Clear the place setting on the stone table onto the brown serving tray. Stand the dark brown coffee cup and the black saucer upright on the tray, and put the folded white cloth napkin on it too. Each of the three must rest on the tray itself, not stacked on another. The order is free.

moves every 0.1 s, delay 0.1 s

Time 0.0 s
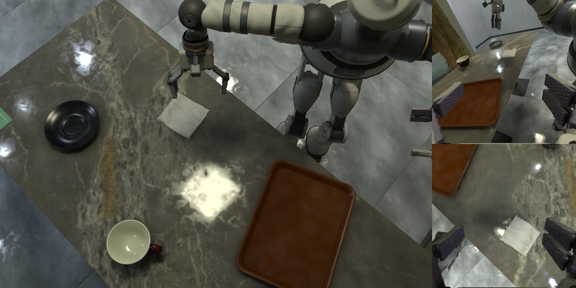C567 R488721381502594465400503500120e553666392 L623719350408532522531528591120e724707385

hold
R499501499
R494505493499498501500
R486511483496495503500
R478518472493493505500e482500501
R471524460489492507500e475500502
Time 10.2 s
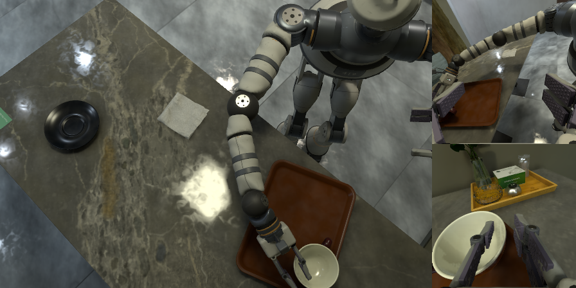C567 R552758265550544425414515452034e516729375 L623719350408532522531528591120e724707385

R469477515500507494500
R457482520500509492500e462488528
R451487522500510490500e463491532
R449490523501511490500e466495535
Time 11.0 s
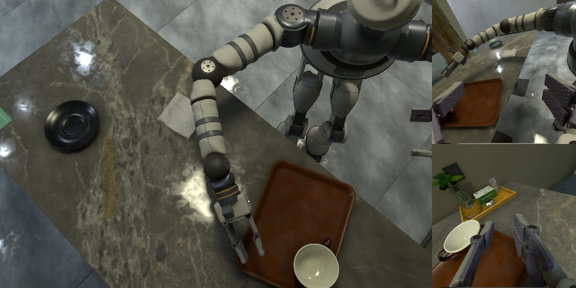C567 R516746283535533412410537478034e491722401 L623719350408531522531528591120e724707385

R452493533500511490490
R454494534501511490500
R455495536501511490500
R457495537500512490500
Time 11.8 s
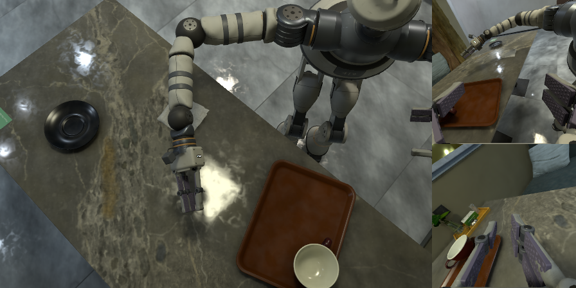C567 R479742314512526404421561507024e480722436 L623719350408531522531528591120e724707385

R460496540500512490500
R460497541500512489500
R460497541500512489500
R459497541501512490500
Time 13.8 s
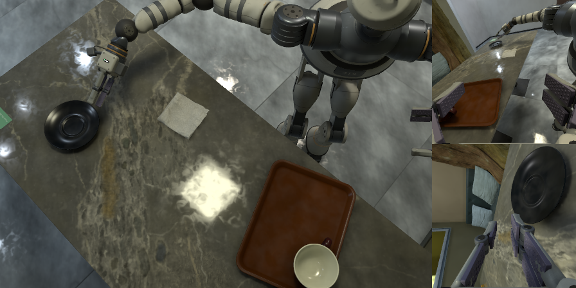C567 R403757398453542423513590541024e490730474 L623719350408532522531528591120e724707385

R484542525501512491500
R489535519501509493500
R493525513501506495500
R496513506500504497500
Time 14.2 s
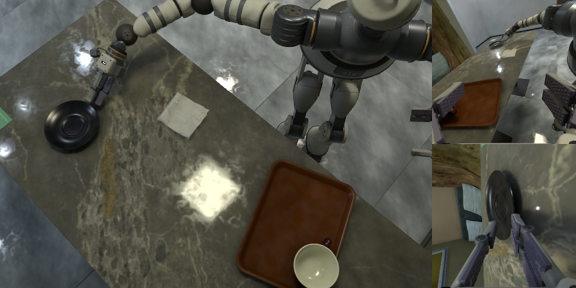C567 R398771406448548429528588539024e490733472 L623719350408532522531528591120e724707385

hold
R500500500
hold
hold
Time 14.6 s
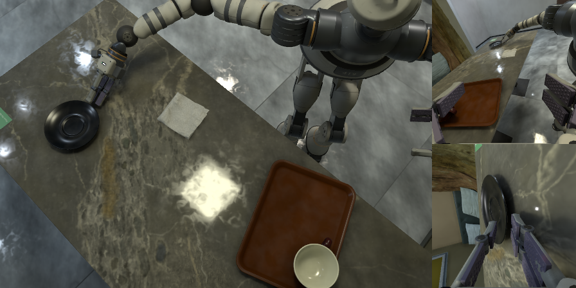C567 R398772407447548430529588538024e490734472 L623719350408532522531528591120e724707385

R497502496
R494503492
R492504489
R492504489
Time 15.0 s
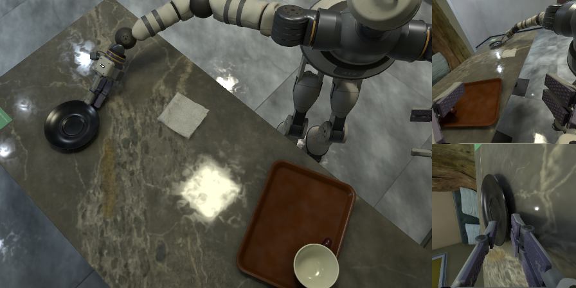C567 R396774404448548430529588538024e488734469 L623719350408532522531528591120e724707385

R493504490
R493503491
R496501495501500500500
R498500498
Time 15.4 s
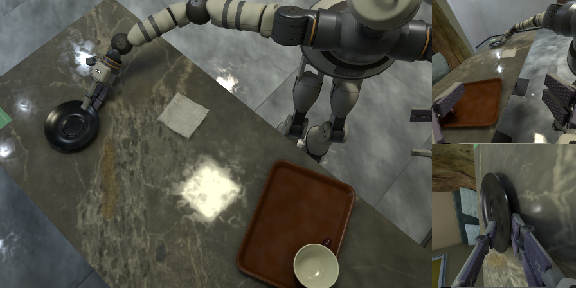C567 R393775401448548430529588538024e486735464 L623719350408532522531528591120e724707385

hold
R500500500500500500476
hold
hold
hold
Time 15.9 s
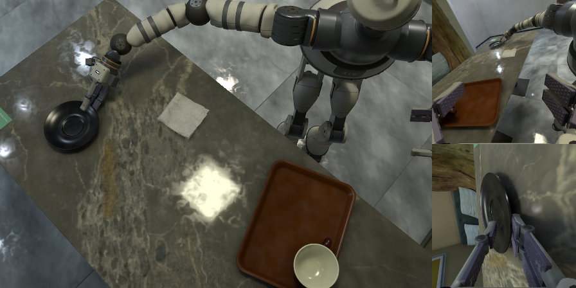C567 R393775401448549430529587539024e486734463 L623719350408532522531528591120e724707385

hold
hold
R500499500
R500493500498500502500
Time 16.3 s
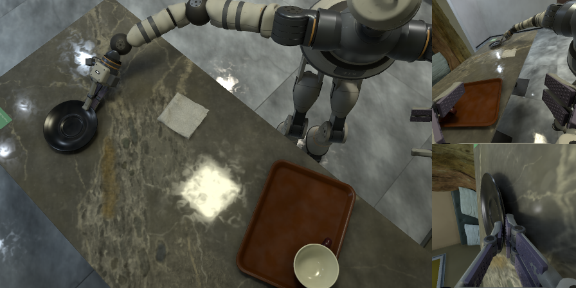C567 R393775401448549430529587539004e486734463 L623719350408532522531528591120e724707385

R500487500497500503500
R500481500495500504500e504497509
R500478500494500504500
R500479500495500503500
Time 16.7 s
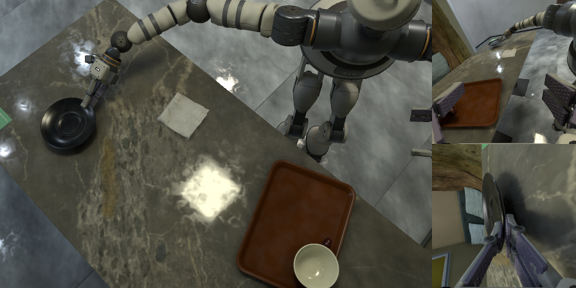C567 R393769401446544428526590535004e486734465 L623719350408532522531528591120e724707385

R500484500496500502500
R500491500497500502500
hold
hold
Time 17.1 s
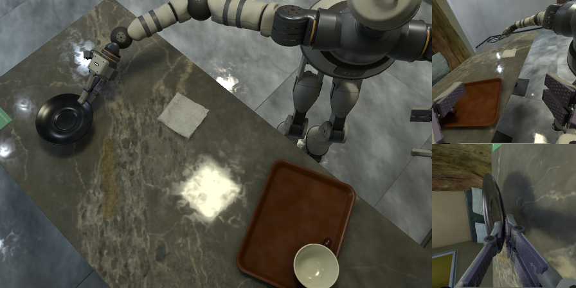C567 R393764401445539426524592531004e487733467 L623719350408532522531528591120e724707385

R501499500
hold
hold
R509498496499498501500
R519496492499495501500
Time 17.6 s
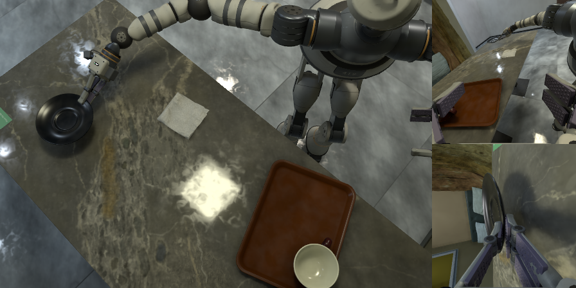C567 R393764401445539426524592532004e488733468 L623719350408532522531528591120e724707385

R532493487499492501500
R542492482500489500500
R549492479500487500500
R554492477500486500500
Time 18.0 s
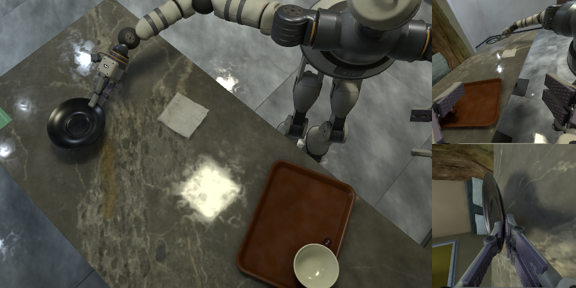C567 R405762396452539422520592534004e491732474 L623719350408532522531528591120e724707385

R556492477499486500500
R555492477499486500500
R554493476499486500500e506495509
R555495476500486500500
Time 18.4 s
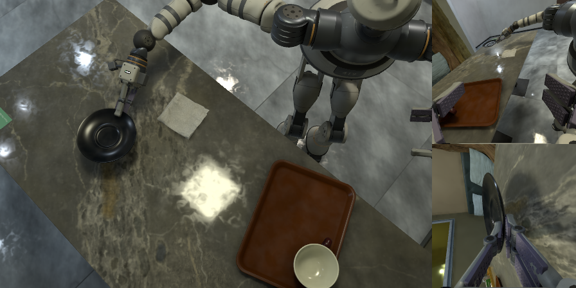C567 R430759385470540413512592538004e495729482 L623719350408532522531528591120e724707385

R555496477500486500500
R555496477499485500500
R556497476499485500500
R556498476499486500500
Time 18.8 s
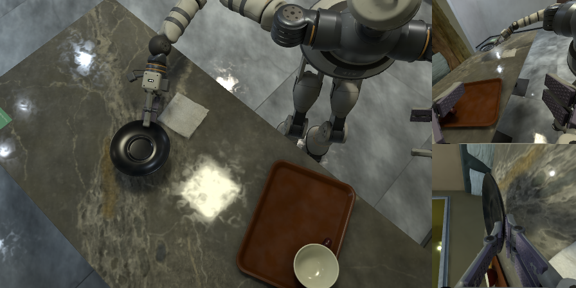C567 R452757375487540409505591540004e496727483 L623719350408532522531528591120e724707385

R556499477500486500500
R555500477500486500500e493493491
R556500477499486500500
R556501477499486500500
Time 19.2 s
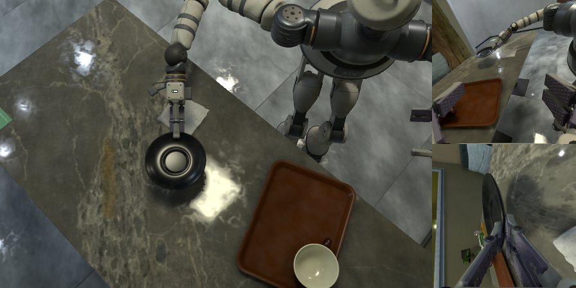C567 R472757366502541409498591541004e495725482 L623719350408532522531528591120e724707385

R555502477500486500500
R555502477500486500500
R556503477499486499500
R555504477499486499500
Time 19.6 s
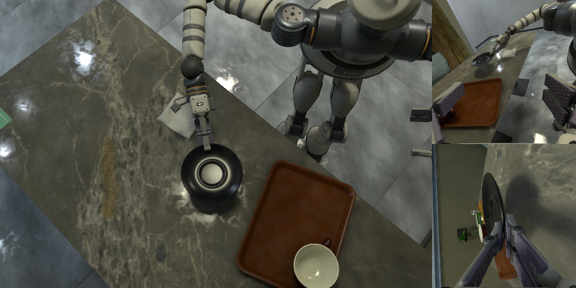C567 R497759356522542412488591540004e488722471 L623719350408532522531528591120e724707385

R555504478500486500500
R555505477500486500500
R556507477500486500500
R555507477499487499500
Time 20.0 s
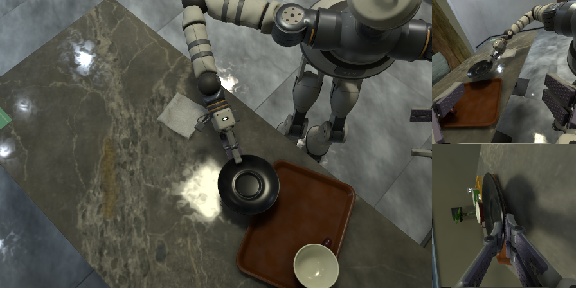C567 R520761346539542418481591538004e482722455 L623719350408532522531528591120e724707385

R555509478499487499500
R555510479499487500500
R554511479500487500500e501514448
R549511480500488500500
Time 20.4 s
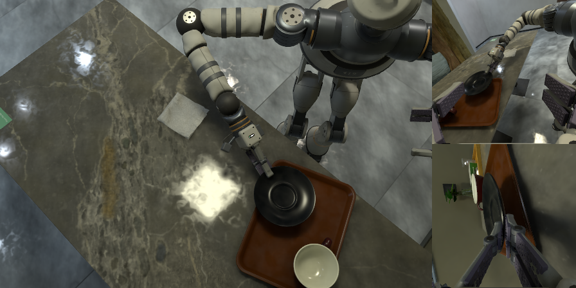C567 R539765338552542426475591534004e480725440 L623719350408532521531528591120e724707385

R538515485501490501500
R524516490501494502500
R512517495503497503500
R503515498503499502510
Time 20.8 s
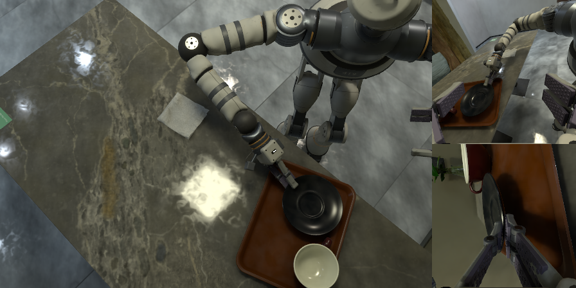C567 R556772331561546435468589533004e483731421 L623719350408532522531528591120e724707385

R500509499502500501500
R499504500
hold
hold
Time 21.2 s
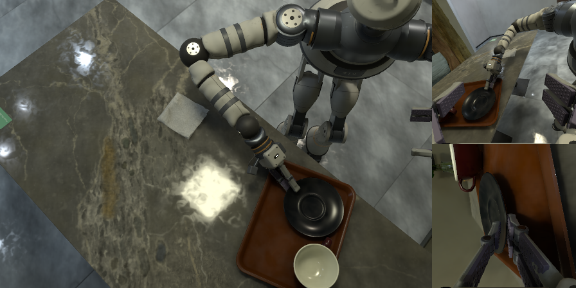C567 R556775331560549437466587535016e483731420 L623719350408532522531528591120e724707385

hold
R495497506
R488494512
R480490518501500503500
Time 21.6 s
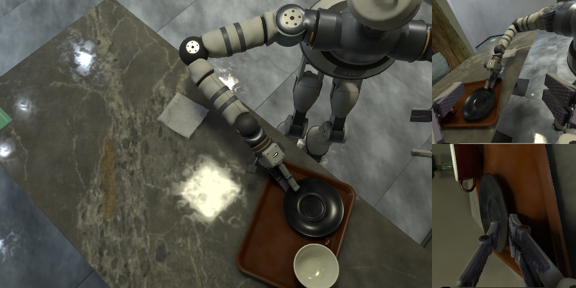C567 R554774333560549437466587535016e482730424 L623719350408532522531528591120e724707385

R474488522503500507500
R467486527505500511500
R461484530507500515500
R458485532508500517500
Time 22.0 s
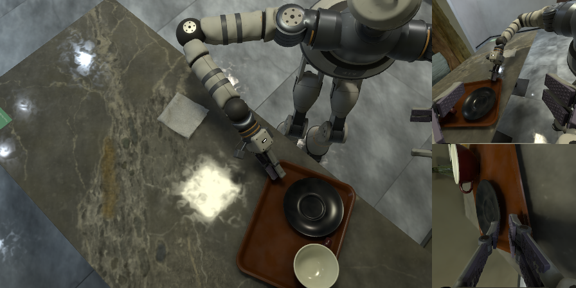C567 R543769342554558439457581539016e481726434 L623719350408531522531528591120e724707385

R456488532508500517540
R455492533508500517540
R456494534508499517540
R454496534509500518540
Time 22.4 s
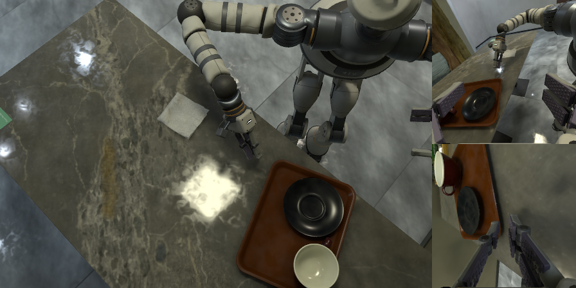C567 R523764358535577447438562548025e482722453 L623719350408531522531528591120e724707385

R453498534509500518540
R454500533508500518523e507496524
R454502534508500518500
R454504534509500518500
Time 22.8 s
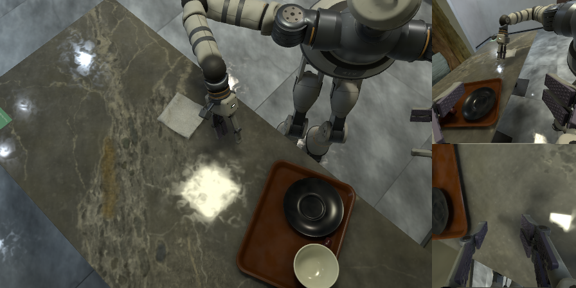C567 R505763372515588456425540553056e485721464 L623719350408531522531528591120e724707385

R453505534509501518500
R453508534508501518500
R454511534508500518500
R455514533508500518500e511493520
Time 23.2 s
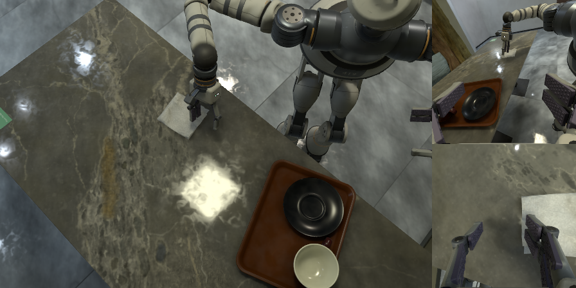C567 R486767386493594465419514556071e489720473 L623719350408532522531528591120e724707385

R459516530508501517500
R468518521506501513500
R478520511504501508500
R487519502
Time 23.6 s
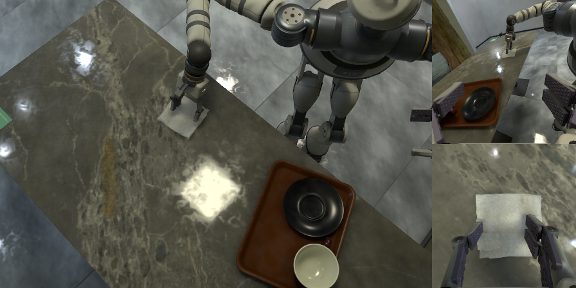C567 R473774395476593473418496557071e492718478 L623719350408532522531528591120e724707385

R493516498
R497508497500500501500
hold
R500504499500500500497
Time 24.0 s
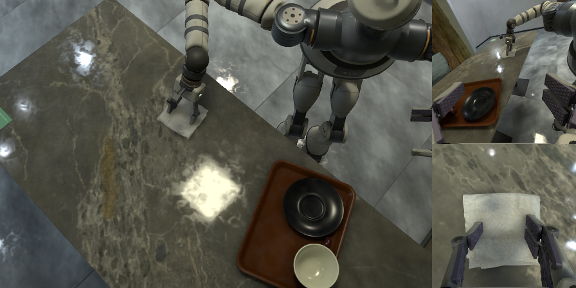C567 R471777394475593474418494557071e491719477 L624719350408531522531528591120e724707385

R500504500500500500509
hold
hold
hold
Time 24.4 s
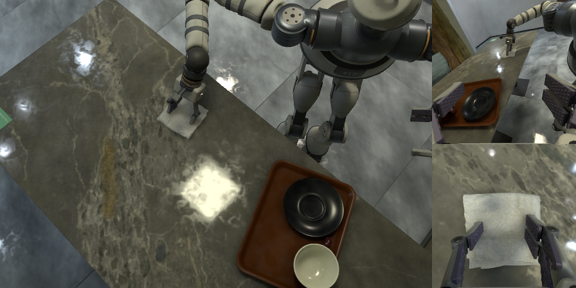C567 R471777394475593473418494557069e491719477 L624719350408531522531528591120e724707385

R499504500
hold
hold
R500504500500500500490
R500504501501500500490
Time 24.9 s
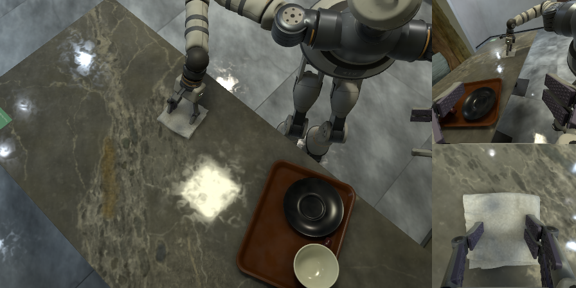C567 R471777394475593473418494557071e491719477 L624719350408532522531528591120e724707385

R501503502501500500490
R501503502501501500500
R501503502501501501500
R501503502501501501490
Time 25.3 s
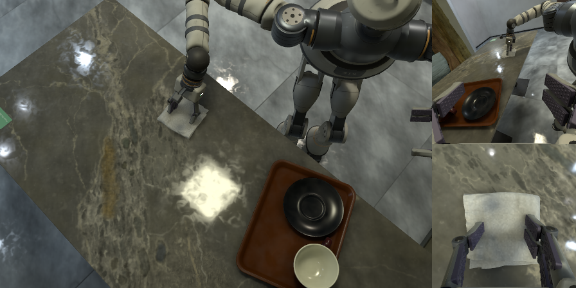C567 R471777395474593474419493558061e491719477 L624719350408532522531528591120e724707385

R501503502501501502490
R501503502502501502490
R501503502503501502490
R501503502503501503500
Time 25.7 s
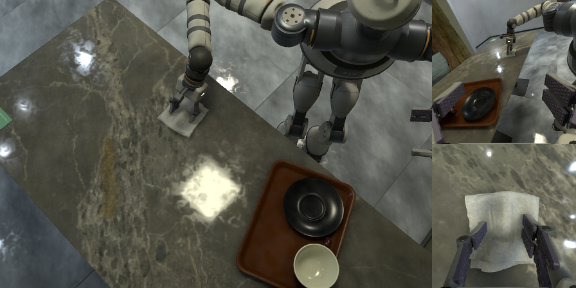C567 R472777395472593475420491559061e491718476 L624719350408532522531528591120e724707385

R500503502502501502490
R500503501501500501490
R499503501501500500490
R500504500501500500490
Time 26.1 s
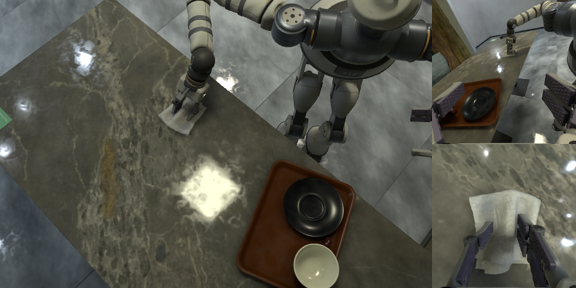C567 R472776395470592477420489559039e491718476 L624719350408532522531528591120e724707385

R500504500501500500490
R500504500501500500490
R500504500500500500490
R500504500500500500490
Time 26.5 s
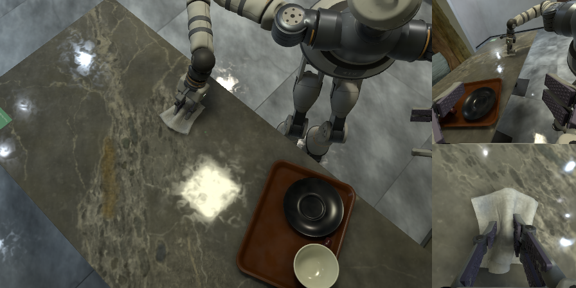C567 R472776395469592478420488559021e491718476 L624719350408532522531528591120e724707385

R500504500500500499490
R500504500500500499493
R501504500500500499494
hold
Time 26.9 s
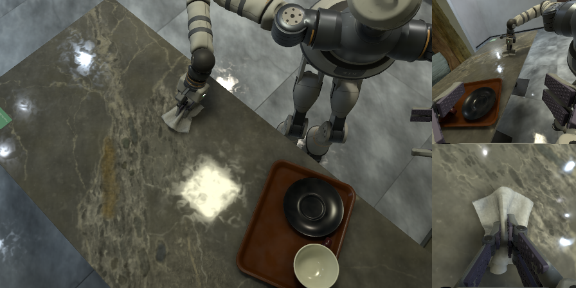C567 R472776395469592478420488559004e491718476 L624719350408532522531528591120e724707385

hold
hold
R500504500500500500490
hold
hold
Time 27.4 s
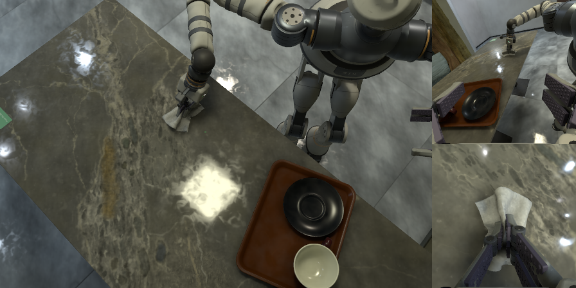C567 R472776395469592478420487559004e491718476 L624719350408532522531528591120e724707385

R501494500500500499500
R501484500
R500471500
R500464500
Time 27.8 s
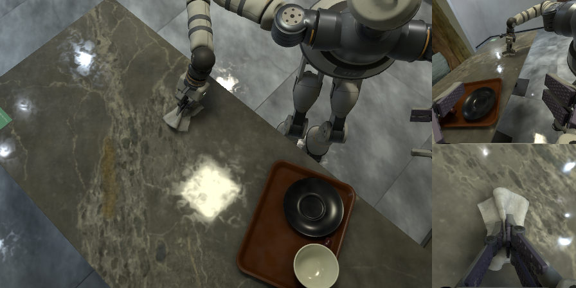C567 R472773395469593478420488559003e491718476 L623719350408532522531528591120e724707385

R500468500
R499477499
R499488499
hold
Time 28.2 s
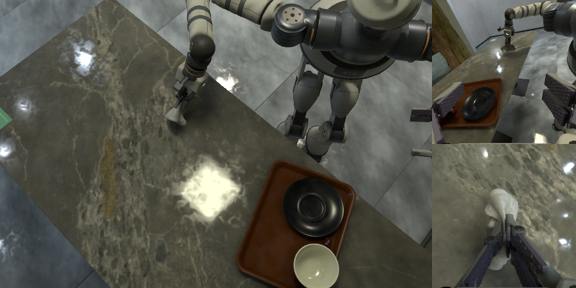C567 R472761396470593478420488559003e490719475 L623719350408532522531528591120e724707385

hold
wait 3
R501500499
R505498492
R510495483
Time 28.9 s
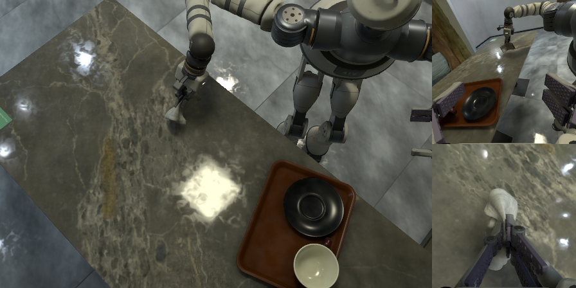C567 R473760395470593478420488559003e490719473 L623719350408532522531528591120e724707385

R516493471499499501500
R522491462499498501500
R526490455499497501500
R528490451
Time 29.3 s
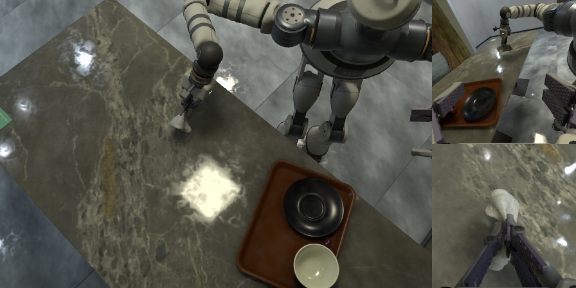C567 R480756382469592477419487558003e483720457 L623719350408532522531528591120e724707385

R528491450499498501500
R529493450498498501500
R529495450498497501500
R530496449498497501500e508504440
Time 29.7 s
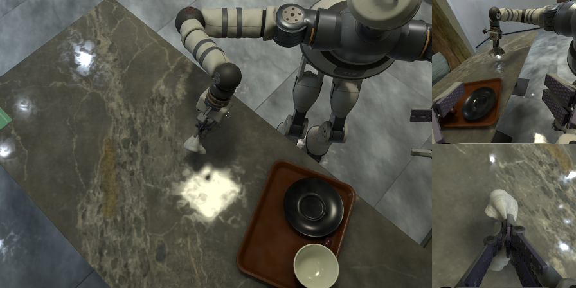C567 R491753362469592475418487556003e481721430 L623719350408532521531528591120e724707385

R529497449498497501500e513502442
R529499450498498501500e516495449
R528501450498498502500e520490452
R529501450498497502500
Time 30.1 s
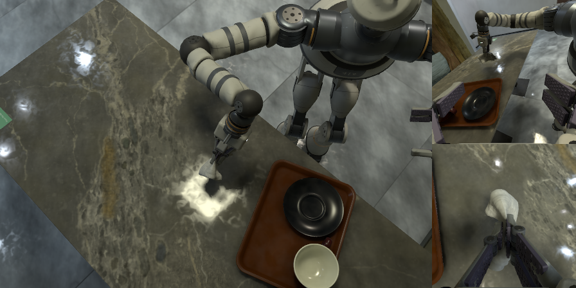C567 R502752343468591474417486553003e485721412 L623719350408532521531528591120e724707385

R529503449498497501500
R529504449498497501500
R528506449497497501500
R528507449497497501500
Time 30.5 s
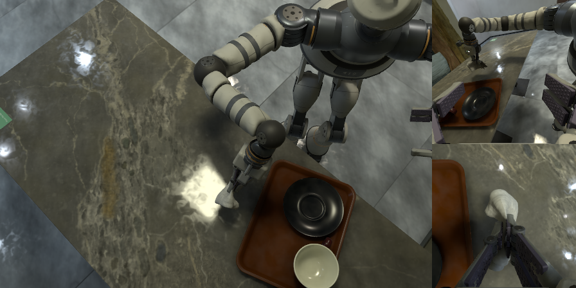C567 R515753320467590472415485551003e500718388 L623719350408532521531528591120e724707385

R528509450497497501500
R528511451498497502500
R528514451498497502500
R526516451497497501500
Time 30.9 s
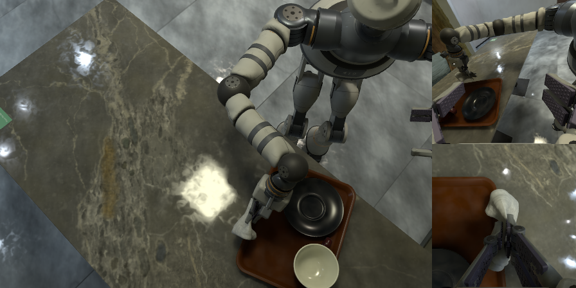C567 R526757302467590470414485549003e513718377 L623719350408532521531528591120e724707385

R522520459497498501500
R515523470497498501500
R508527483
R501529493
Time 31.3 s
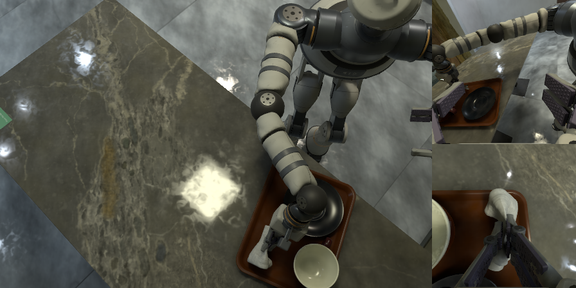C567 R536766284467589468413484547003e536721367 L623719350408532522531528591120e724707385

R498527499
R498521500500500500526
R499512500500500500500
R499505501500499500540
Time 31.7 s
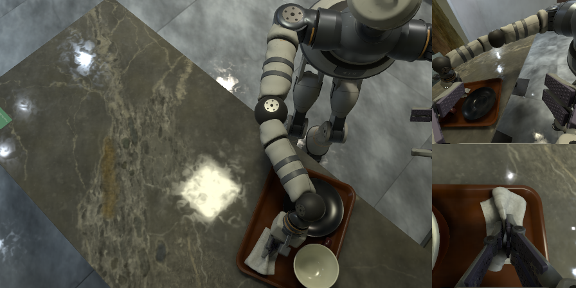C567 R536775283466588467413484546003e536725367 L623719350408532522531528591120e724707385

R499503502500499499540
R498503502499499498540
R499503502499498497526
R499503502499498496500
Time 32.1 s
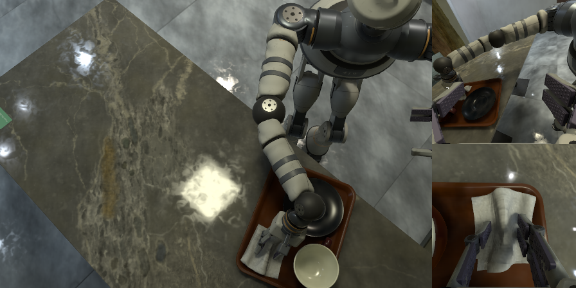C567 R536775284468588465412486545055e532726368 L623719350408532522531528591120e724707385

hold
R500502501500499497500
R500502501500499498500
hold
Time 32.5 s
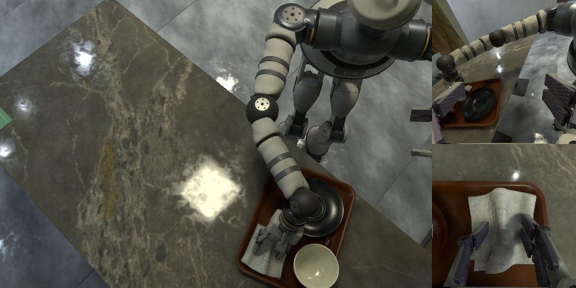C567 R536776285473589463411491544058e529726369 L624719350408532522531528591120e724707385

hold
R499502500
hold
R499496500
R499487500
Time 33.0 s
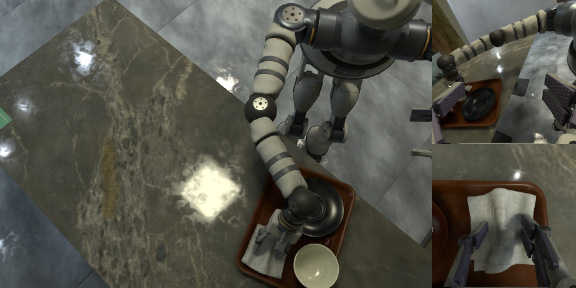C567 R536776285473589463410491544058e529726370 L623719350408532522531528591120e724707385

R500474500
R501463502e500485500
R503455504500500500540
R503452505500500500540
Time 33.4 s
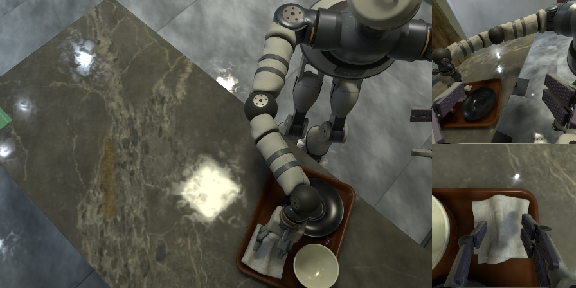C567 R536764285474589463410491543058e529720369 L623719350408532522531528591120e724707385

R503456504500500500540
R503468504500500500540
R502482502501500500540
R500492501501500500530
